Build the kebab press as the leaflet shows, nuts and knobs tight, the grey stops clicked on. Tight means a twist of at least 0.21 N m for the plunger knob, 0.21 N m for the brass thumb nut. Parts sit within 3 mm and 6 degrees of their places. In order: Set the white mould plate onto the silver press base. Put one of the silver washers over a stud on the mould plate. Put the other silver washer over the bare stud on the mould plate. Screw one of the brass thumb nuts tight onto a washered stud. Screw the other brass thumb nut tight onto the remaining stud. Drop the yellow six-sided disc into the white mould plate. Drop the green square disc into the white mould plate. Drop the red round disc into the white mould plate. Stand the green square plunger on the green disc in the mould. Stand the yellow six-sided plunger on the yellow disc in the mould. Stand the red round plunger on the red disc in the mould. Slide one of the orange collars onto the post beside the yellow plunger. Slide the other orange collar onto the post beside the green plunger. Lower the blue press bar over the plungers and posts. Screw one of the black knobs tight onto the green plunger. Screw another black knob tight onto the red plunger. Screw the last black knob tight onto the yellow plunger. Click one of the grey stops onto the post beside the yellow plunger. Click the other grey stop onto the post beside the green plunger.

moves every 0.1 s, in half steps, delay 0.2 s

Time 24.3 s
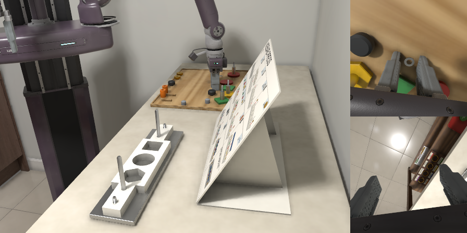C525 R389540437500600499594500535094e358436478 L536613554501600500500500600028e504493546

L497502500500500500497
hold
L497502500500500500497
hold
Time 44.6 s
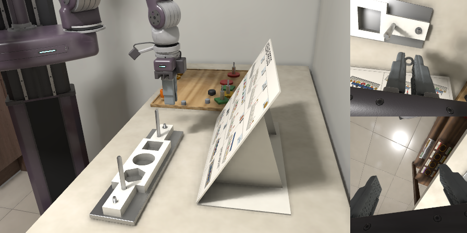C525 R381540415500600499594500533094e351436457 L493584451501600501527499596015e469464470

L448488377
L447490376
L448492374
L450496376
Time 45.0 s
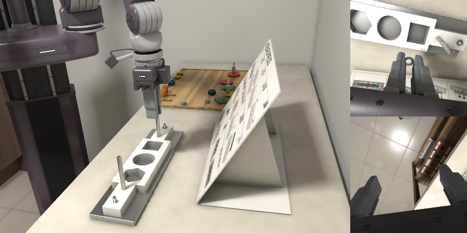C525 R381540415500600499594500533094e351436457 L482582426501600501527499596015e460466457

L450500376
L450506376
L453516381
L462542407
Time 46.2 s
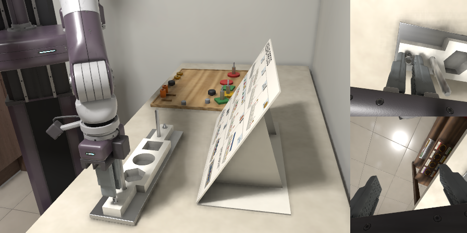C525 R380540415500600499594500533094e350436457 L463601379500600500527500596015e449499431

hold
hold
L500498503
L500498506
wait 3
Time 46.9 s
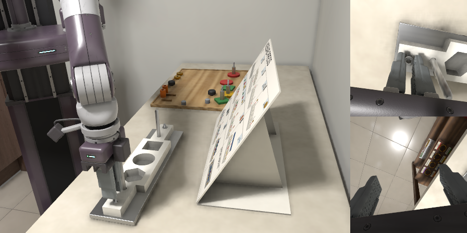C525 R380540415500600500594500533094e350436457 L463601379500600500527500596015e449499431

L500502500
L500504500
L502504501
L502502501
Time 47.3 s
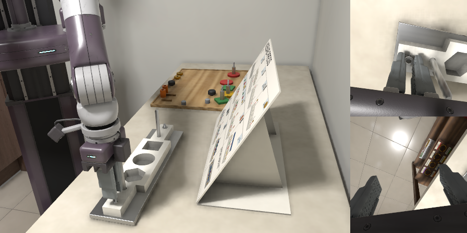C525 R380540415500600500594500533094e350436457 L463602380500600500527500596015e449500431

L502502501
hold
L499498502
hold
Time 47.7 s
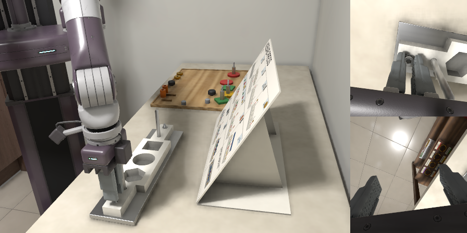C525 R380540415500600500594500533094e350436457 L464603379500600500527500596015e449501431

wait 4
L500502503
L500504503
L499506502
L499504502
L499502502
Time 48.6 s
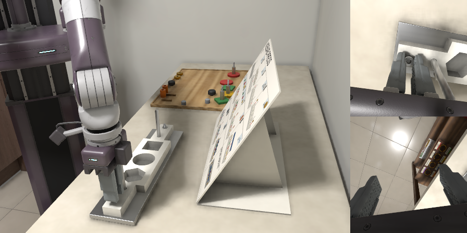C525 R380540415500600500594500533094e350436457 L464603379500600500527500596015e449501431

hold
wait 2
L500500503
L499502502
L499508502
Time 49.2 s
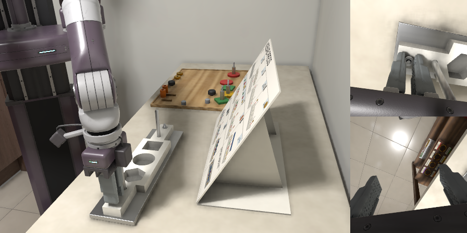C525 R380540415500600500594500533094e350436457 L464604379500600500527500596015e449502431

L499510502
L500508503
L500504503498500499510
L499502502498500499509
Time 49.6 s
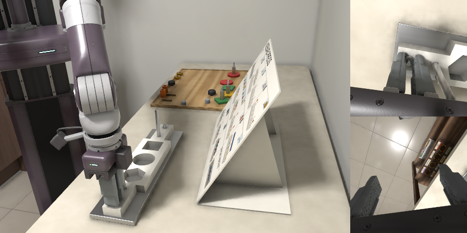C525 R380540415500600500594500533094e350436457 L464606379500600500527500596015e449504430

hold
hold
hold
hold
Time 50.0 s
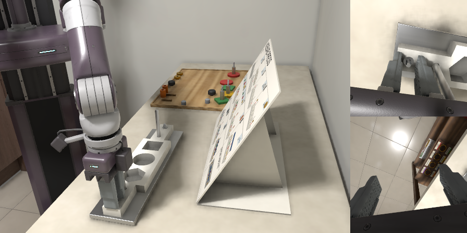C525 R380540415500600500594500533094e350436457 L464607379501600500527500596023e449504430

hold
L499492502
L499484502
L499474502
L500468503
L500470503
L500478503
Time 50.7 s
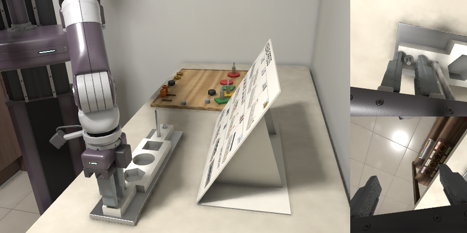C525 R380540415500600500594500533094e350436457 L464604379501600500527500596024e449502431

L499488502
hold
hold
hold
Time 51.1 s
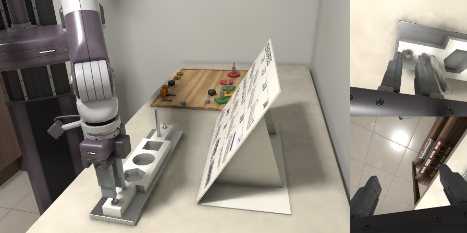C525 R380540415500600500594500533094e350436457 L464600379501600500527500596024e449498431

L500486503
L500472503
L499452502
L502438504
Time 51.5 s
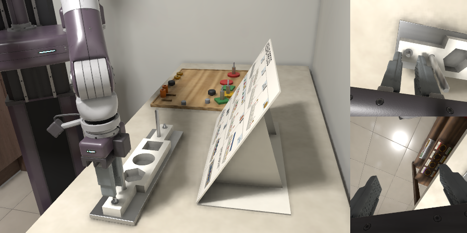C525 R380540415500600500594500533094e350436457 L464598379501600500527500596024e449497432

L524424516500498500500
L549424535502496501500
L569436564502494501500
L579454588502492501513
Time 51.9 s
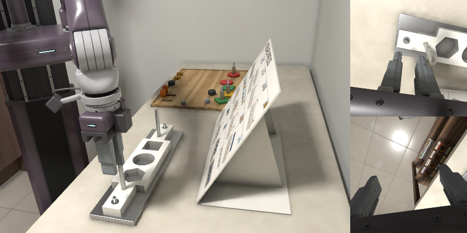C525 R380540415500600500594500533094e350436457 L467585381501600499526501597024e449488434

L579472607500492500500
L573484617500490500500
L562494624503490500500
L555500625503490500500
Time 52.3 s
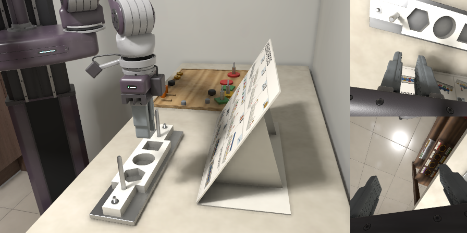C525 R381540415500600500594500533094e350436457 L483577400500600499521501598024e457474445

L549506629503488500500
L545510630501486498500
L541516632501486498500
L538518632503488500500
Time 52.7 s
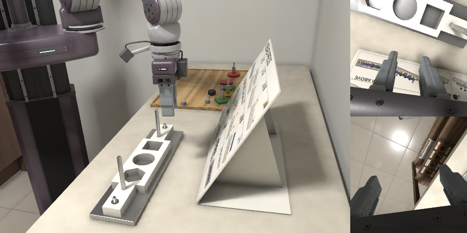C525 R380540415500600500594500533094e351436457 L495577425500600499513501599037e465467458

L532520633503488500500
L530520633501488498500
L524522633501486498500
L523522635503486500500
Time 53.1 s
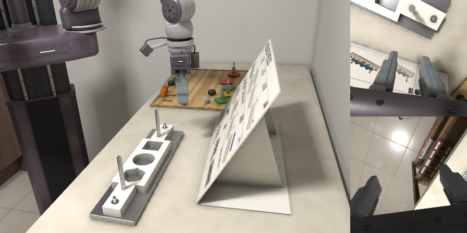C525 R381540415500600500594500533094e351436457 L503581452500600499504501600037e472464472

L520524635503486500500
L517524635501486498500
L511526635501486498500
L509526635503488500500
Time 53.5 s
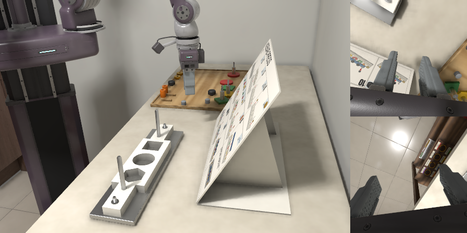C525 R381540415500600500594500533094e351436457 L508586480500600499494501600037e479465487

L506526636503488500500
L504524634503486500500
L501524635503486500500
L499524638503488500500
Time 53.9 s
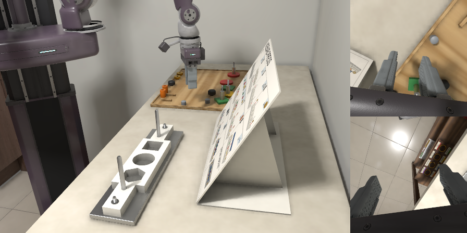C525 R381540415500600500594500533094e351436457 L510592508500600499485501599037e484468505

L494522636501488498500
L490522635501488498500
L485522636503488500500
L482520636503488500500
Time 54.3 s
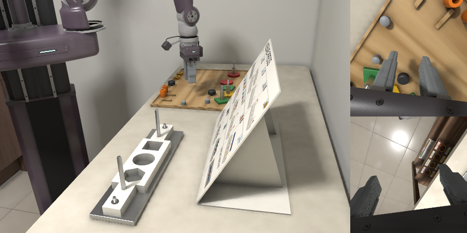C525 R381540415500600500594500533094e351436457 L510596536501600498476502597037e485474525

L477516635503490500500
L472516632503490500500
L467512625503490500500
L465508616503492500500
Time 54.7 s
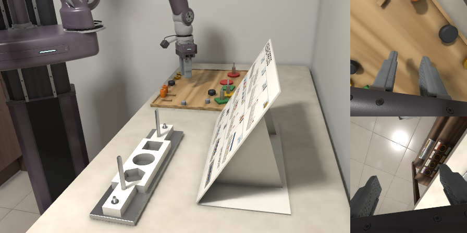C525 R381540415500600500594500533094e351436457 L506600564501600499469502595037e481480543

L466506596503494500500
L472504574503496500500
L479502551503496500500
L485500532
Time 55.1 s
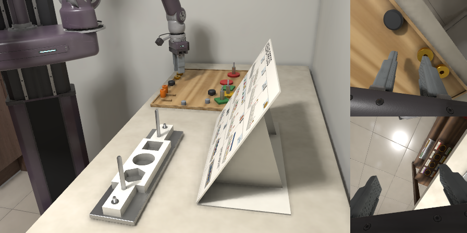C525 R380540416500600499594500533094e351436457 L500602586501600499464501593037e474486556

L491498516
hold
hold
hold
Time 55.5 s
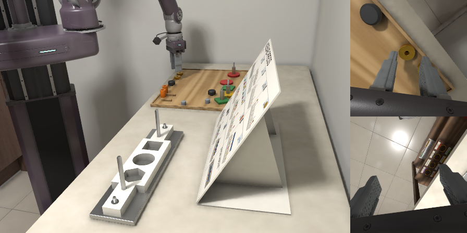C525 R380540415500600499594500533094e351436457 L497603593501600500462501593037e471488560

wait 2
L500500494
hold
L498498496
hold
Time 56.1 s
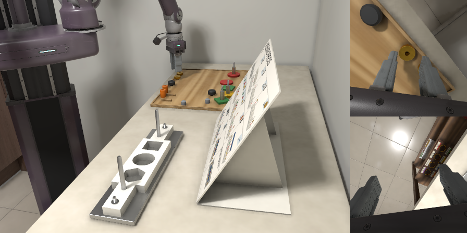C525 R380540415500600499594500533094e351436457 L497603592501600500462500593037e471488560

hold
L498502499
L500508497
L501518496502500501500
L503526497
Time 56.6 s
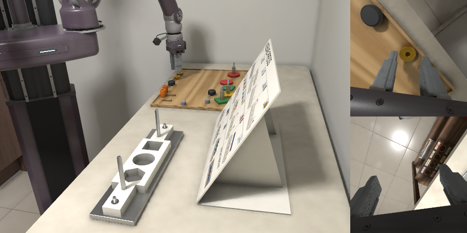C525 R380540415500600499594500533094e351436457 L497603592501600500462500593037e472489560

L501528498
L498526499
L498518499
L498510499
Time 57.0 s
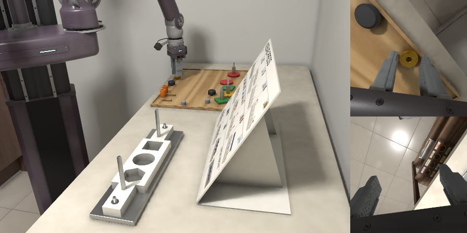C525 R381540415500600499594500533094e351436457 L498609592500600501462500593037e473493561

hold
L497500497
L497498497500500500464
L498498499
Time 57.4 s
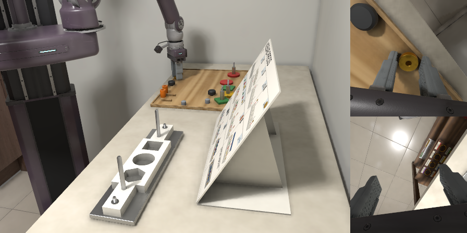C525 R380540415500600499594500533094e351436457 L498611592500600501462500593037e473496561

hold
hold
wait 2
L500486497
L501476493
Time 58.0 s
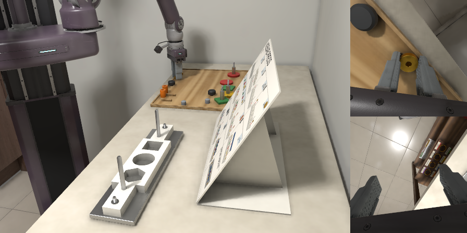C525 R380540415500600499594500533094e351436457 L498611592500600501462500593028e473496561

L516474476
L531478453
L539476422
L537474397500498500500
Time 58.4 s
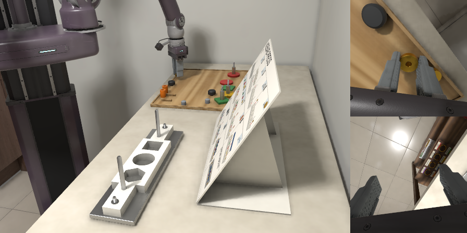C525 R380540416500600499594500533094e351436457 L500608589500600501462499593028e474492560

L529472379
L519470370
L511470366
L506470364
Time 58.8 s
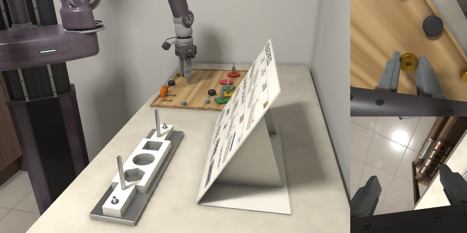C525 R381540415500600499594500533094e351436457 L507602567500600502461499592028e480485548

L500472364
L496474366
L493474366
L491476365497498500500
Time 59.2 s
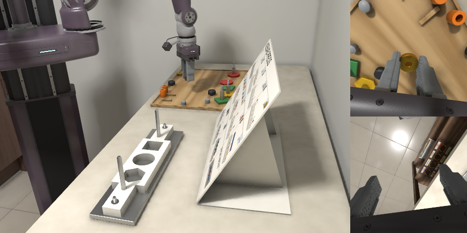C525 R381540415500600499594500533094e351436457 L509597539500600502461499592028e484476530

L487476363
L484476364
L483476365
L482478367
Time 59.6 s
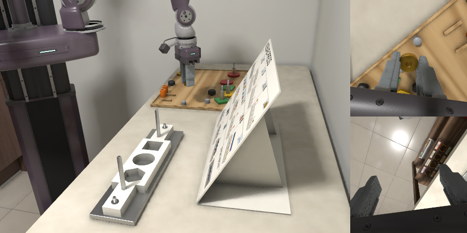C525 R381540415500600499594500533094e351436457 L507592511501600502460499592028e484469511

L479478367
L476478367497498500500
L474478366
L472480366
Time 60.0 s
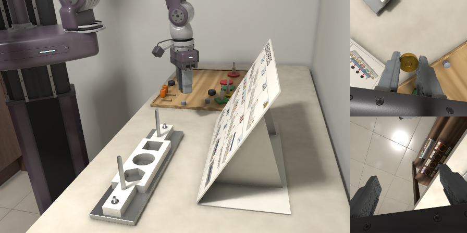C525 R381540415500600499594500533094e351436457 L504588483501600501460499592028e480465491

L472482366
L470482367
L468482367
L465484368
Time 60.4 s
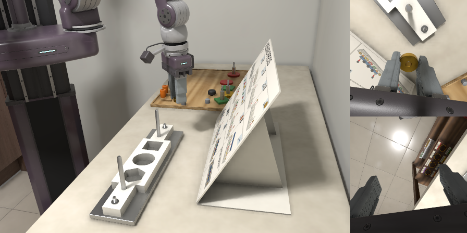C525 R381540415500600499594500533094e351436457 L498584455501600501460499591028e473464475

L462484368
L458486369497498500500
L455488370
L451492371
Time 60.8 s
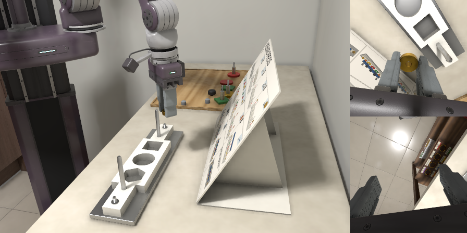C525 R381540415500600499594500533094e351436457 L491581427501600501460499591028e466467460

L445494372
L441498376
L430504383
L422516394
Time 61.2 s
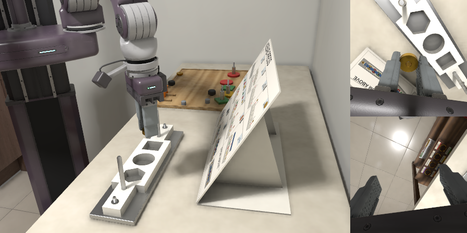C525 R381540415500600499594500533094e350436457 L480580400501600501459499591028e458474447

L428538421
L443558453
L468570479
L490570494497498500500
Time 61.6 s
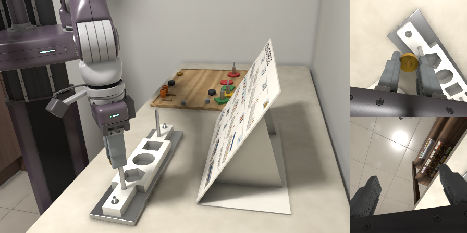C525 R380540415500600499594500533094e350436457 L466586381501600501459500591028e450486435

L500554500
L502534501
L500516503
hold
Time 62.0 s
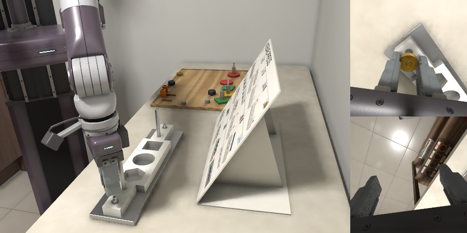C525 R380540415500600500594500533094e350436457 L463598379501600500458500591028e448497432

hold
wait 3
L500498503
L500496506
hold
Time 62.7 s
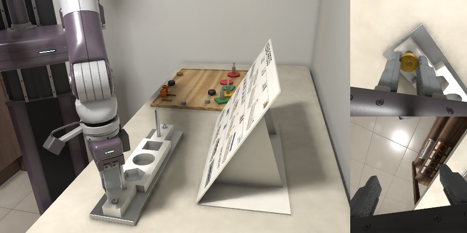C525 R380540415500600500594500533094e350436457 L463600379501600500458500591028e448499431

hold
hold
hold
L499502502
L499506502
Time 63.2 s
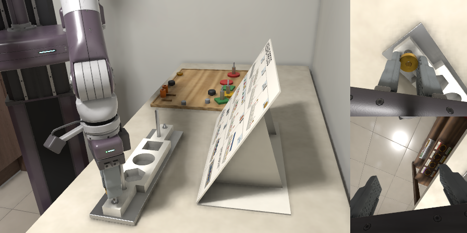C525 R380540415500600500594500533094e350436457 L463600379501600500458501591028e449498432

L499510502
L500510500
L502510501
L500506503
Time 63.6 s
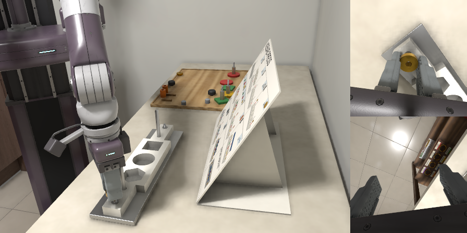C525 R380540415500600500594500533094e350436457 L463602379501600500458500591028e449499431

L499502502
hold
hold
hold
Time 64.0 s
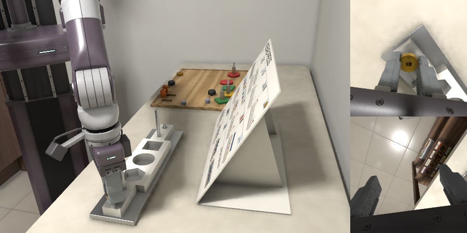C525 R380540415500600500594500533094e350436457 L464603379501600500458501591028e449501431

L500500503
L500502503
L499502502
L499500502
L499502502
L499502502500508500500
